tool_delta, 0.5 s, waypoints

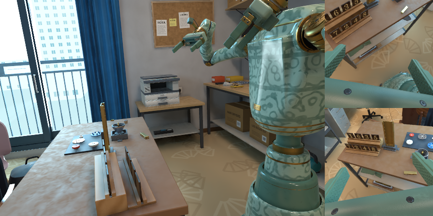R 103 -36 1087, -67 50 -55, -65 -3 76, 110. L 215 -26 662, -58 73 37, 57 4 82, 110. Base. Camera 394, -1 22 98, 100 7 0

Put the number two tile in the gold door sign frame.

R501499502500500500500 L499497500500500500500 B538604369
